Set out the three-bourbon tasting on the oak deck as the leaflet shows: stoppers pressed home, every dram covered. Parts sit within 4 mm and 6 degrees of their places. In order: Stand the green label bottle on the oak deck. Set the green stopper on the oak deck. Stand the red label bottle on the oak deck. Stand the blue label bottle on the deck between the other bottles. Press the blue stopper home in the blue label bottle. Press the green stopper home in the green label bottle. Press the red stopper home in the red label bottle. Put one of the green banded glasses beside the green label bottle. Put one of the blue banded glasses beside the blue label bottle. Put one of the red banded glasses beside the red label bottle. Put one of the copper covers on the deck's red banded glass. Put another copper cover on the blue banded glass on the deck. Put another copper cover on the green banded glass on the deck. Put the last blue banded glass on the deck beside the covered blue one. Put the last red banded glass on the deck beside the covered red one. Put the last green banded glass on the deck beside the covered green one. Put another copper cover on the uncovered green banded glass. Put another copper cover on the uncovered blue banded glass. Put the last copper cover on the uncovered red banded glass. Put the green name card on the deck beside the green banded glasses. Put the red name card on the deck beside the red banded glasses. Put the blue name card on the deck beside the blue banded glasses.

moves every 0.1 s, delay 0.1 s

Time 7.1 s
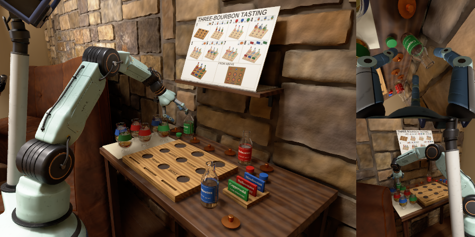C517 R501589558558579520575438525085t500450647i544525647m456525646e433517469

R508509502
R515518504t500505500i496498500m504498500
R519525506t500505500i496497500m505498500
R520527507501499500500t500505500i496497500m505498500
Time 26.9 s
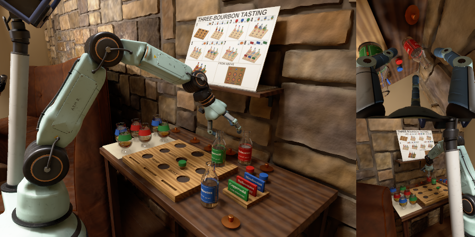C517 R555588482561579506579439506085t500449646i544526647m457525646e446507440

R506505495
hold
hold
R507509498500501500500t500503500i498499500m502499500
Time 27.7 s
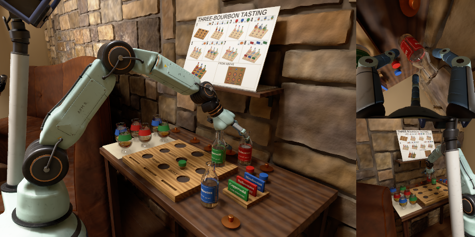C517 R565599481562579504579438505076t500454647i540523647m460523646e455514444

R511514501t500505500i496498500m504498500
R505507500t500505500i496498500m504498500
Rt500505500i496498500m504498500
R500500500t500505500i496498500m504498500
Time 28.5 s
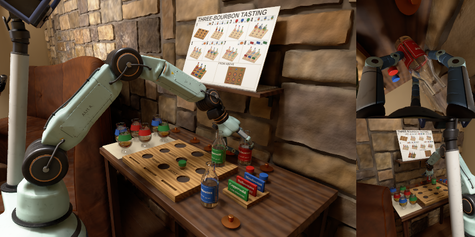C517 R568603481562578504578438505058t500464647i534520647m469518647e458517445

Rm504497500
Rt500504499i496497499m503498499
Rt500509498i490494497m509495497
Rt500513497i484491495m514492495
Rt500513496i483490494m515491494
R500499501i483491495
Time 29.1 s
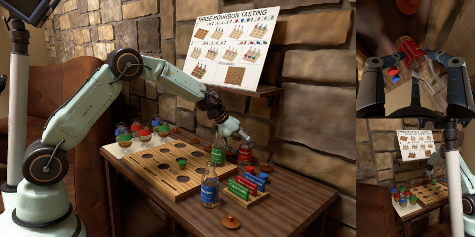C517 R568603481562579504578438505054t500466646i532519646m471516646e458517445

R498495501i484491495
R493490503m515493495
R481485508501499500500t500511497i484492495
R469484513501498501500t500508498i483494495m516496495
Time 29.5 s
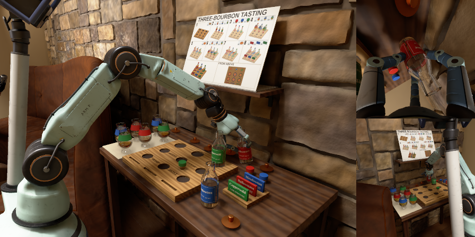C517 R564600483562579505578438505050t500469645i532517646m471513646e455514444

R461484518500498502500m516497495
R458486521500500503500
R458487523501503503500
R457488524501506503500
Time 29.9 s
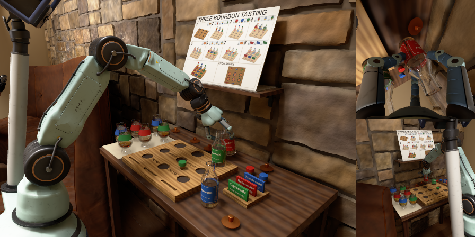C517 R546594492559580505580441505050t500469645i532517646m471514646e444507444

R457489524500509504500
R457489525500512505500i482495495m517497495
R457491526500514504500
R458493525500514504500
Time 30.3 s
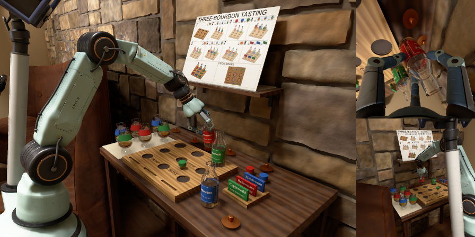C517 R527589502555584496583445491050t500469645i532518646m471515646e437505446

R456495525501513504500
R457499523501512504500t500506498m517497495
R457503520500510503500
R461508515499507503500
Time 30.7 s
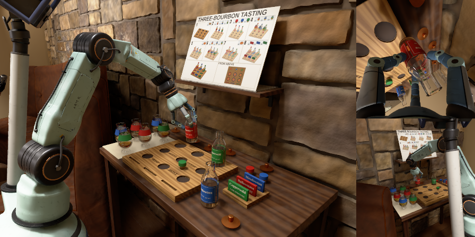C517 R508589512549586488583449475050t500470645i532518646m471515646e433506451

R472510509500505502500m518497494
R484509504i482495494
R493505501500501501500
Ri482496495m518498495
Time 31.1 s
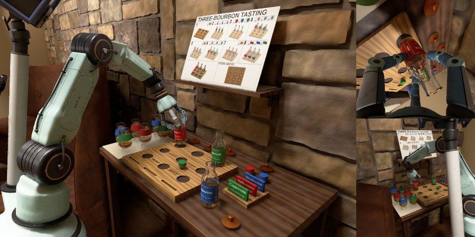C517 R499593514547587485582451471050t500470645i532518646m472515646e432506453

Rt500505499
R500499500
hold
R501501500500501502500m518497494
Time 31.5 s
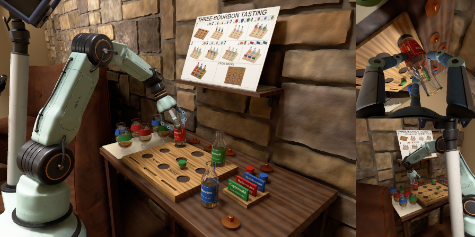C517 R499593515546587485583451471050t500470646i532519646m472516646e432506453

R502503500500502503500
R503504500500502503500t500504499i481495495m519498494
R502504500
R501505500
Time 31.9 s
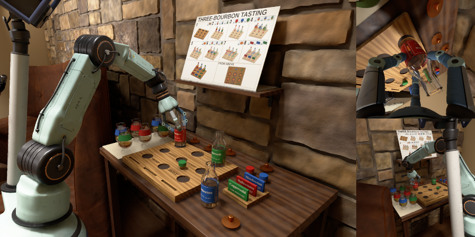C517 R500595514542589484584455469050t500470646i532519646m472516646e433507454

R500505500i481496494
R500505500t500503499
R499505500m518497494
R499504500
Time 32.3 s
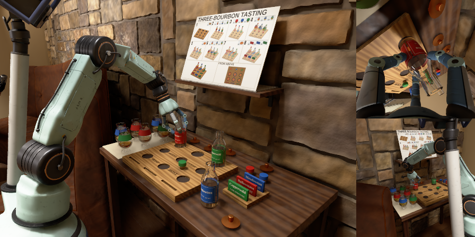C517 R500597514543589484584455469050t500470646i532519646m472517646e434508455

R500502500
Rm517498495
hold
hold
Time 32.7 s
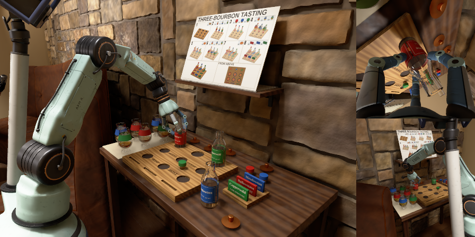C517 R500598514543589484584455469050t500470645i532520646m472517646e434508455

R500501500t500502500i489497498m510498498
Rt500501500i499500500m501500500
Rt500498500i502501500m499501500
Rt500495500i503502500m497502500
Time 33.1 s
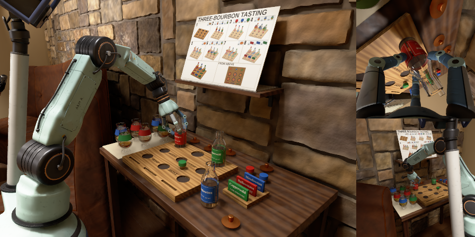C517 R500598514543589484584455469053t500470646i533521647m470517647e434508455

Rt500488501i507504500m492504500
Rt500488501i507503500m491505500
Ri503501500m494503500
Ri500499500
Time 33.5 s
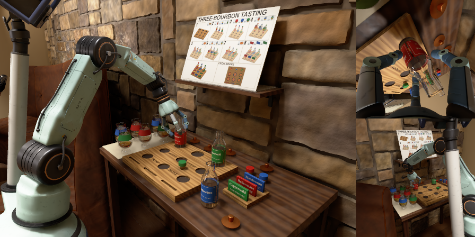C517 R500598514543589484584455469071t500458647i539524647m462522647e434508455

R499497500
R498491501
R499482499500499503500i499499500
R503475493499499509500
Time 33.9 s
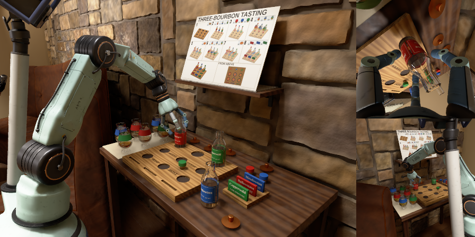C517 R500594514541590485585456470071t500457647i538523647m462522647e433507454

R508473486498498514500
R513475479497497517500
R516480475498497517500
R517484472498497517500
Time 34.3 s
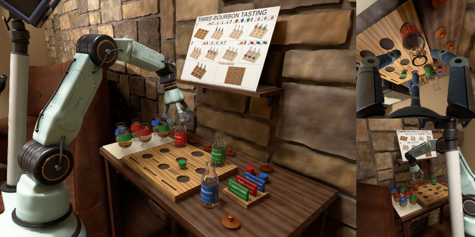C517 R504583506520596483594476475071t500457647i538522647m462522647e437507451

R517488469498497517500
R519489464499497518500
R519490460500497516500
R518492456501496514500
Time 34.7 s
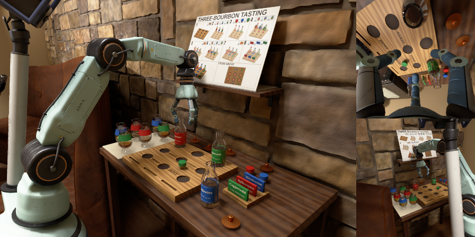C517 R511578490496598483598500480071t500457647i538522647m462522647e446510448

R518493452502496511500
R516495451503497506500
R513496451504497502500
R511497450504497498500
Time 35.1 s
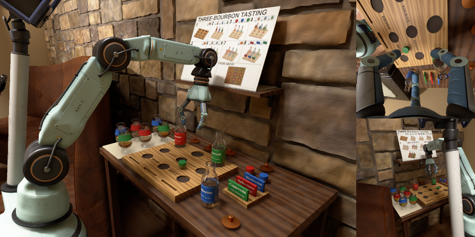C517 R518576469486598487598512486071t500457647i538522647m462522647e449508439

R510499449505498495500
R509499448506498492500
R507500449506498491500
R505502450505498491500
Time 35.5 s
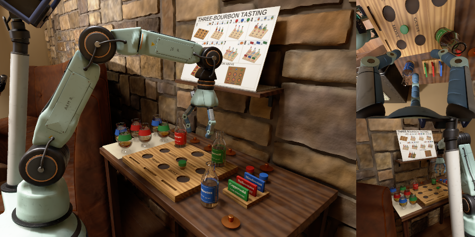C517 R522576446497600496599503490071t500457647i538522647m462522647e441502430

R504503449505498491500
R503504449504498492500
R502505450504498493500
R501506454503498495500
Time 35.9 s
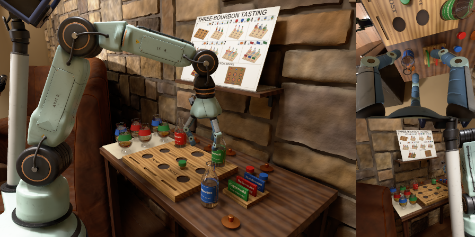C517 R524578424509600504599492493071t500457647i538522647m462522647e434498424

R500507462501498496500
R500508476500499498500
R501506488500500499500
R501503495
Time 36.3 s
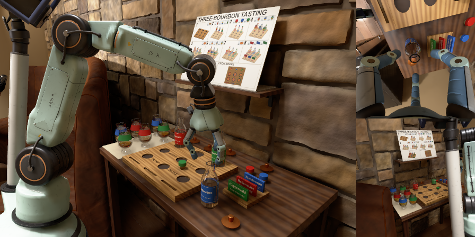C517 R524581412512599506599488495071t500457647i538522647m462522647e433497421

R500501499
hold
hold
R500505501t500511500i491494500m509495500
R500511502t500512500i490494500m510494500
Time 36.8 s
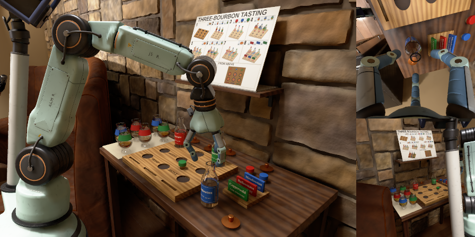C517 R524581412513599506599488494071t500457647i538522647m462522647e434497421

R501516501t500512500i489494500m510494500
R502517501t500502499i497498499m503498499
R501514500t500506498i492495497m508496497
R500509500t500502499i497498499m502499499
